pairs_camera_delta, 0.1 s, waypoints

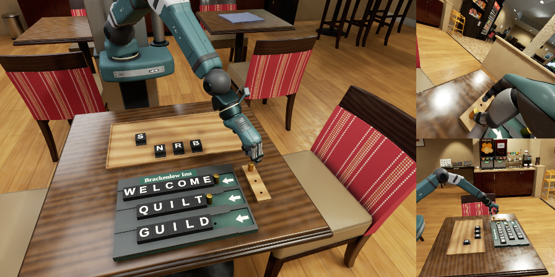R 129 52 738, 18 74 65, 47 51 -72, 17, tips 15 25 125, 16 69 126, 6 43 74. Camera 1328, 1 -78 -62

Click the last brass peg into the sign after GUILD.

position x=+0 y=+13 z=+11 rotation rx=+0.0 ry=+0.0 rz=+0.0 grip=-1 thumb thumb_x=+0 thumb_y=+0 thumb_z=+0 index index_x=+0 index_y=-1 index_z=+0 middle middle_x=+0 middle_y=+0 middle_z=+0
